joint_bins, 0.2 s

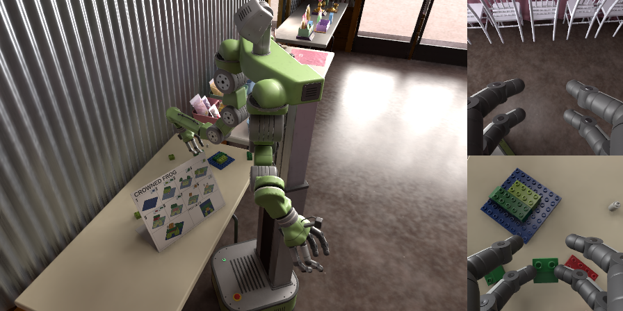R joints 54 -8 31 71 57 -164 -55, 190 -462 120, -46 17 -87, 33 94 0, 44, tips 18 -30 147, 18 30 147, -18 17 145, -18 -18 145. L joints 70 -37 96 73 91 137 -97, 74 605 451, -45 46 -77, 71 71 0, 43, tips 18 30 146, 18 -30 147, -18 -30 147, -18 30 147. Torso joints 814. Base. Camera 487 1104 1279, -24 -76 -60, -95 30 1

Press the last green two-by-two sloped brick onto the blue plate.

135 130 95 168 97 145 70 89 128 128 128 128 128 128 128 128 128 128 128 128 128 128 128 128 128 128 128 88 128 128 128 128 128 128 128 128 128 128 128 128 128 128 128 128
